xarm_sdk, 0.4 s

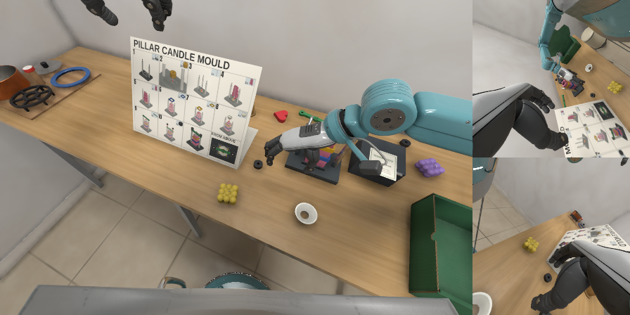R 406 -119 129, 1 1 -100, 29 96 1, 73, tips 15 3 124, 21 91 126, 4 91 126. L 451 152 419, 46 -3 -89, 7 100 0, 54, tips 15 -12 124, 21 -81 125, 4 -82 125. Base. Head 2 54. Camera 145 2 521, 58 2 -81, 3 -100 0
right.set_servo_cartesian([406.4, -118.7, 129.2, 179.3, 0.2, 163.2])
right.set_gripper_position(650)
right.move_thumb(14.9, 2.6, 124.2)
right.move_index(20.9, 91.0, 125.6)
right.move_middle(3.8, 91.0, 125.6)
left.set_servo_cartesian([451.1, 152.0, 419.2, 179.8, 27.3, 175.8])
left.set_gripper_position(475)
left.move_thumb(15.2, -12.4, 124.3)
left.move_index(20.9, -80.6, 125.1)
left.move_middle(3.7, -81.5, 125.0)
base.move(0.0, 0.0, 0.0)
head.move(1.6, 54.5)

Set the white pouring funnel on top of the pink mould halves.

right.set_servo_cartesian([374.5, -141.8, 106.1, 179.6, 0.1, 180.8])
right.set_gripper_position(653)
right.move_thumb(15.1, 2.3, 124.1)
right.move_index(20.8, 91.2, 125.5)
right.move_middle(4.6, 91.0, 125.5)
left.move_thumb(15.3, -12.5, 124.3)
left.move_index(20.9, -80.4, 125.2)
left.move_middle(3.8, -81.3, 124.9)
base.move(0.0, 0.1, 0.0)
